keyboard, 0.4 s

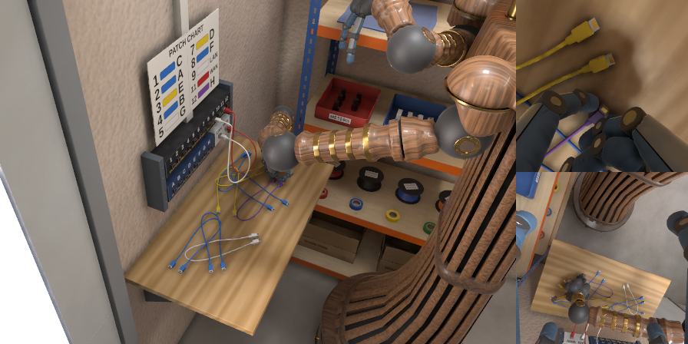R 385 662 1342, 13 97 -21, -71 -5 -70, 195, tips 0 -110 179, 109 0 179, 0 109 179, -109 0 179. L 136 1233 1375, 0 100 1, 61 -1 79, 0, tips 0 -21 146, 20 0 179, 0 25 104, -18 1 178. Base. Camera 1254, 3 66 75, 100 -5 0

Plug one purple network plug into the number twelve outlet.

R> s1 L> a15 r1 s20 thumb 0 0 2 ring -2 -2 2
